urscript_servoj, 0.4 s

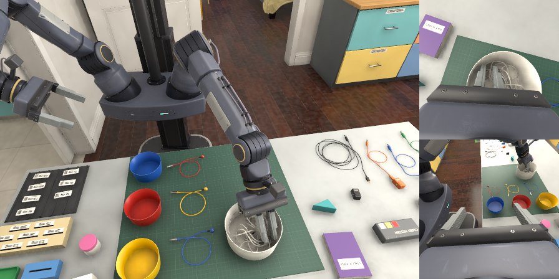R joints 7 28 9 82 32 78 76, 491 -91 251, -10 82 -56, 99 13 1, 110. L joints -4 64 -49 54 38 32 161, 742 410 37, 56 18 -81, 31 -95 0, 14. Torso joints 409. Camera 1031 301 647, -72 -5 -69, -2 100 -5
servoj([0.1271, 0.4843, 0.1649, 1.4320, 0.5538, 1.3649, 1.3269]) # right
rq_move(0) # right
servoj([-0.0730, 1.1214, -0.8572, 0.9367, 0.6698, 0.5554, 2.8094]) # left
rq_move(222) # left
set_torso([0.409])

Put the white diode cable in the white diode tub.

servoj([-0.2124, 0.9387, -0.9004, 1.1425, 0.6398, 0.5254, 2.7749]) # left
rq_move(215) # left
